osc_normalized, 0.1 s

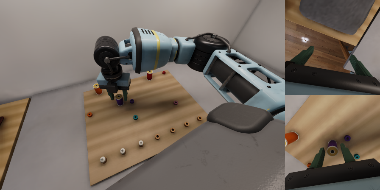R 513 -96 55, 0 0 -100, -56 -83 0, 48. L 352 507 181, 0 0 -100, 0 -100 0, 110. Base. Head -30 50. Camera 206 -39 423, 56 -32 -77, -50 -87 0

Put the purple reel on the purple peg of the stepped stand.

[-0.001, 0.003, -0.010, 0.000, 0.000, 0.000, 0.13, 0.000, 0.000, 0.000, 0.000, 0.000, 0.000, -1.00, 0.000, 0.000, 0.000, 0.000, 0.000]
